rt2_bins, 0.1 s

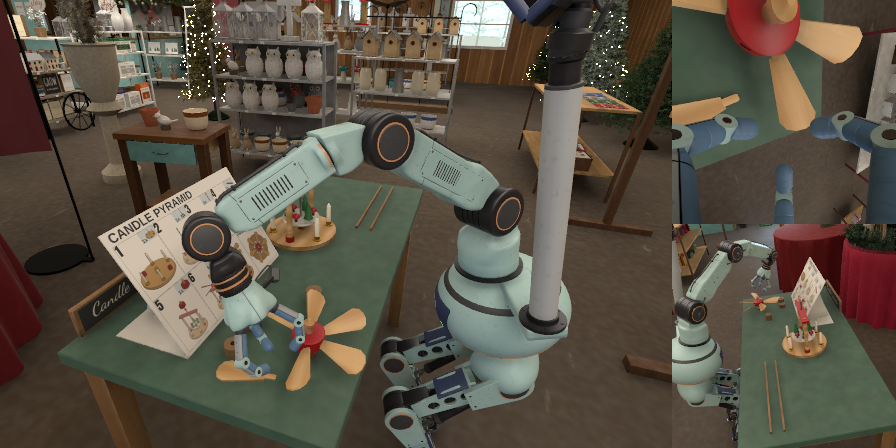R 413 362 98, -43 13 -89, -55 75 37, 54, tips 0 -34 136, 30 17 137, -30 17 136. Base. Camera 292 836 624, 4 -88 -47, -100 -6 2

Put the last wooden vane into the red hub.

0 132 126 126 121 125 116 158 128 128 128 128 128 128 128 128 128 128 128 128
